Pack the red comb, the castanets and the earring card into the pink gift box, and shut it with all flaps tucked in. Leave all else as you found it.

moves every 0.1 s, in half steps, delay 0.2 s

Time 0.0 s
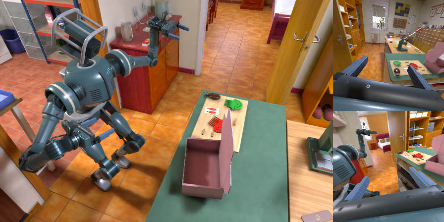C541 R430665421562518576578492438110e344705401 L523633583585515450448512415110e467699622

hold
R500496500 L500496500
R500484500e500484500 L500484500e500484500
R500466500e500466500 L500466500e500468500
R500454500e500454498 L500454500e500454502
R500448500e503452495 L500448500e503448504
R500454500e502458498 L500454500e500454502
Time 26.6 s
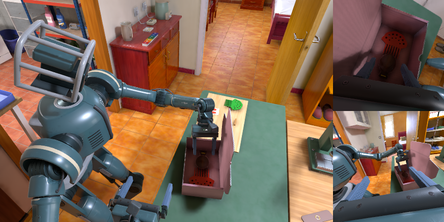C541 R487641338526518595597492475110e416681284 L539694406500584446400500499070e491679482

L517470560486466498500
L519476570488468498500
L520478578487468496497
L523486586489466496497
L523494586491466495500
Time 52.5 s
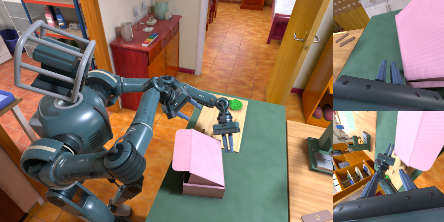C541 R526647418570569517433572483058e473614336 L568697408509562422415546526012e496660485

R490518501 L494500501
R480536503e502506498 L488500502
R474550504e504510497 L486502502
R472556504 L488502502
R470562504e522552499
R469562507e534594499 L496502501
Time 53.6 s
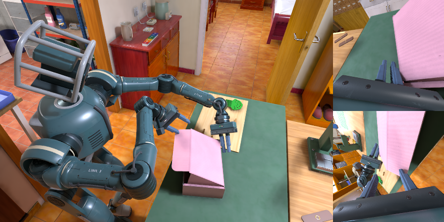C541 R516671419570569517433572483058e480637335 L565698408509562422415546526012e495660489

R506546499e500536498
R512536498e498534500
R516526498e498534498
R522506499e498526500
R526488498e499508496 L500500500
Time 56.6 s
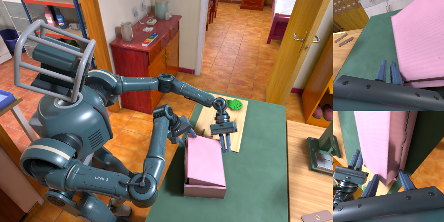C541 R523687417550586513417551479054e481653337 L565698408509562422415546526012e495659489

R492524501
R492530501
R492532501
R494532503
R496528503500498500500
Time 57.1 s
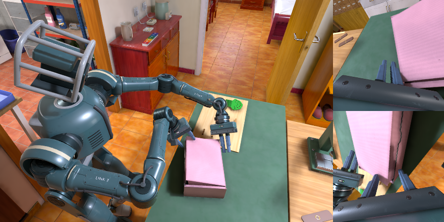C541 R522692417549587512416550479054e481654338 L565697408509562422415546526012e495660489

R498520502
R498516502
hold
hold
hold
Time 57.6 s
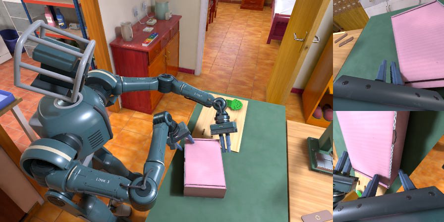C541 R521697417549586512416550478054e481658337 L565697408509562422415546526012e495660489

R496488501 L512490510
R492472501500498500536 L520478527
R491454495497494496500 L518462550498498500500
R489448492495488493500 L508452566499494504540
R488452488492482489500 L497450561498484510540
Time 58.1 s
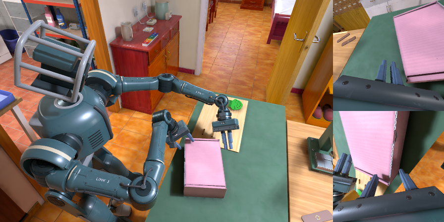C541 R520694417549586513417550477063e481657337 L568694412509562422415546526012e496659488

R487460482492480487500 L488458544494474515540
R489468479492478487500 L484468531492470517540
R491474481492476485500 L481474523491470520535
R491476483492476485500 L481478519491470522500
R489478483490476485500 L482480517493470519500
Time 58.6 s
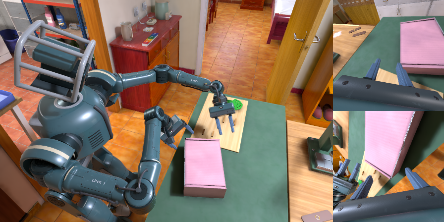C541 R517682413555582516428557460090e480650332 L566683425518559422407536506049e491654502

R489478481490476485500 L484478517493470519500e475474538
R489478481490476485500 L483478519493470519500
R491478481492476487500 L483478519493470519500
R491478483492476487500 L483480519493470519500
R491480483492478487500 L483480519493470519500
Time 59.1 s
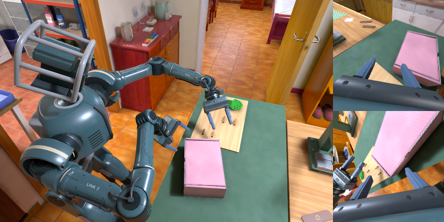C541 R514677408562576522446561442090e477646323 L561678429528558424404520480070e484648513

R492482485492482487500e486486472 L484480517492472517500
R493486491495486491500e487486480 L488486514494478513500
R495492495497490494500 L491490509495486509500
R497498496498494498500 L497498505499494506500
L500494500500498502500
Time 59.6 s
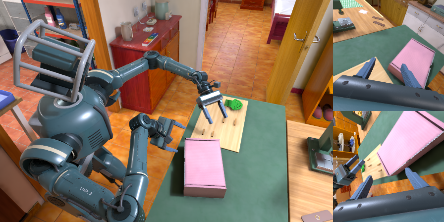C541 R512672404566570529466562429090e473643315 L557673434538558428411502454070e478643520

hold
hold
hold
hold
hold
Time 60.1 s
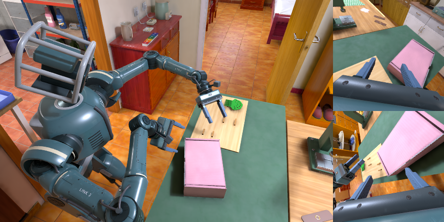C541 R512671404565569530468561428090e472643314 L557672435538559429412500452070e477643521

hold
hold
hold
hold
hold
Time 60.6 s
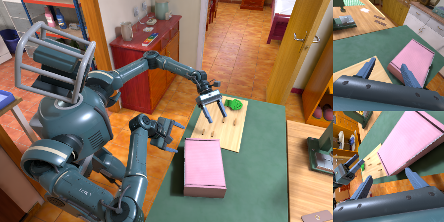C541 R512671404565570530468561428090e472643314 L557672435539559429412500452070e477643521

done
